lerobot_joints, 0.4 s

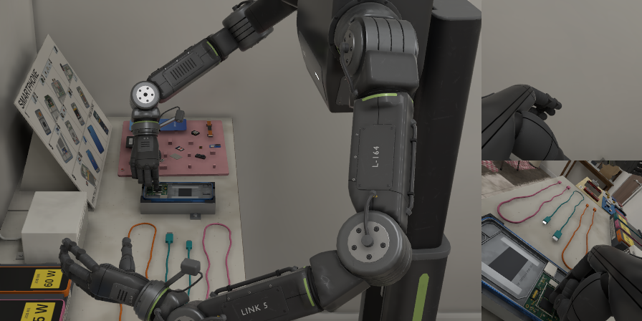R joints 24 51 -54 81 98 -55 -79, 401 -248 44, -9 2 -100, 12 99 1, 0, tips 18 37 68, 15 36 103, 5 37 63, -8 34 56, -19 33 50. L joints 6 48 -31 78 19 47 114, 509 272 249, 30 -94 18, -91 -34 -23, 81, tips 13 10 103, 18 -89 104, 3 -89 105, -11 -90 102, -24 -88 86. Torso joints 880. Base. Camera 450 1328 971, -13 -87 -48, -99 14 3
{"right_j1.pos": 24.5, "right_j2.pos": 51.3, "right_j3.pos": -54.3, "right_j4.pos": 80.6, "right_j5.pos": 98.4, "right_j6.pos": -55.4, "right_j7.pos": -78.8, "right_grip.pos": 0, "right_thumb_x.pos": 17.6, "right_thumb_y.pos": 37.1, "right_thumb_z.pos": 67.6, "right_index_x.pos": 15.1, "right_index_y.pos": 36.2, "right_index_z.pos": 103.2, "right_middle_x.pos": 5.3, "right_middle_y.pos": 36.6, "right_middle_z.pos": 62.7, "right_ring_x.pos": -8.0, "right_ring_y.pos": 33.8, "right_ring_z.pos": 56.0, "right_little_x.pos": -19.0, "right_little_y.pos": 32.7, "right_little_z.pos": 49.8, "left_j1.pos": 5.8, "left_j2.pos": 48.4, "left_j3.pos": -31.2, "left_j4.pos": 78.0, "left_j5.pos": 18.9, "left_j6.pos": 47.1, "left_j7.pos": 114.2, "left_grip.pos": 100, "left_thumb_x.pos": 12.6, "left_thumb_y.pos": 10.3, "left_thumb_z.pos": 103.3, "left_index_x.pos": 17.8, "left_index_y.pos": -89.0, "left_index_z.pos": 104.3, "left_middle_x.pos": 3.3, "left_middle_y.pos": -89.5, "left_middle_z.pos": 105.3, "left_ring_x.pos": -10.6, "left_ring_y.pos": -90.1, "left_ring_z.pos": 102.1, "left_little_x.pos": -23.6, "left_little_y.pos": -87.9, "left_little_z.pos": 85.7, "t1.pos": 879.5, "forward.pos": 0.0, "left.pos": 0.0, "turn_left.pos": 0.0}

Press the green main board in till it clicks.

{"right_j1.pos": 24.5, "right_j2.pos": 51.5, "right_j3.pos": -54.3, "right_j4.pos": 80.7, "right_j5.pos": 98.2, "right_j6.pos": -55.6, "right_j7.pos": -78.7, "right_grip.pos": 0, "right_thumb_x.pos": 18.5, "right_thumb_y.pos": 38.1, "right_thumb_z.pos": 68.1, "right_index_x.pos": 13.9, "right_index_y.pos": 43.3, "right_index_z.pos": 105.5, "right_middle_x.pos": 5.2, "right_middle_y.pos": 36.3, "right_middle_z.pos": 62.7, "right_ring_x.pos": -8.2, "right_ring_y.pos": 33.5, "right_ring_z.pos": 56.4, "right_little_x.pos": -19.0, "right_little_y.pos": 32.7, "right_little_z.pos": 49.8, "left_j1.pos": 6.0, "left_j2.pos": 48.4, "left_j3.pos": -31.2, "left_j4.pos": 78.1, "left_j5.pos": 18.9, "left_j6.pos": 46.8, "left_j7.pos": 114.3, "left_grip.pos": 100, "left_thumb_x.pos": 12.6, "left_thumb_y.pos": 10.3, "left_thumb_z.pos": 103.3, "left_index_x.pos": 17.8, "left_index_y.pos": -89.0, "left_index_z.pos": 104.3, "left_middle_x.pos": 3.3, "left_middle_y.pos": -89.5, "left_middle_z.pos": 105.3, "left_ring_x.pos": -10.6, "left_ring_y.pos": -90.1, "left_ring_z.pos": 102.1, "left_little_x.pos": -23.6, "left_little_y.pos": -87.9, "left_little_z.pos": 85.8, "t1.pos": 878.4, "forward.pos": -0.1, "left.pos": -0.1, "turn_left.pos": 0.0}
